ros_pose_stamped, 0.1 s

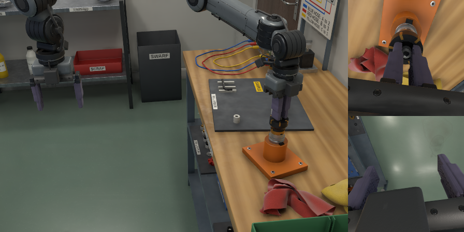R 530 -64 252, 0 0 -100, 0 -100 0, 94. L 538 542 172, 0 0 -100, -35 94 0, 15. Base. Camera 1476 159 764, -85 7 -52, 10 99 -3
right_pose: {position: {x: 0.5301, y: -0.0639, z: 0.2523}, orientation: {x: -1.000, y: 0.000, z: 0.000, w: 0.000}}
right_gripper: {position: 0.0940}
left_pose: {position: {x: 0.5383, y: 0.5418, z: 0.1715}, orientation: {x: -0.179, y: 0.984, z: 0.001, w: 0.000}}
left_gripper: {position: 0.0148}
base: {forward: 0.0000, left: 0.0000, turn_left: 0.000}

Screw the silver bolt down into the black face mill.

right_pose: {position: {x: 0.5305, y: -0.0643, z: 0.2526}, orientation: {x: -1.000, y: 0.000, z: 0.000, w: 0.000}}
left_pose: {position: {x: 0.5392, y: 0.5414, z: 0.1717}, orientation: {x: 0.047, y: 0.999, z: 0.000, w: 0.000}}
left_gripper: {position: 0.0083}
